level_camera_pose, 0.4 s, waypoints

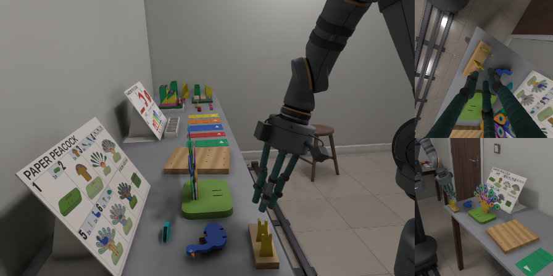R 115 353 569, -30 95 -7, -25 -15 -96, 27. Base. Camera 476, -1 32 95, 100 4 0
R529588392470595493475485404027 B500500500

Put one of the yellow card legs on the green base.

R527592392475597500497499400027
